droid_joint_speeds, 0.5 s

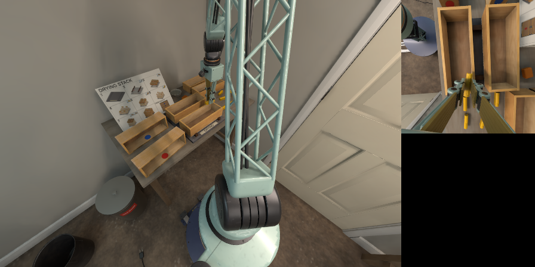R joints 39 28 116 -1 34 64, 546 -420 148, 1 -2 -100, 98 -21 1, 17. Torso joints 64. Base. Camera 36 156 690, 47 -45 -76, -69 -72 0

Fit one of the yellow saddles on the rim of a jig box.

[-0.19, -0.20, 0.42, 0.01, -0.21, -0.07, 0.94, 0.000, 0.000, 0.000, 0.000]
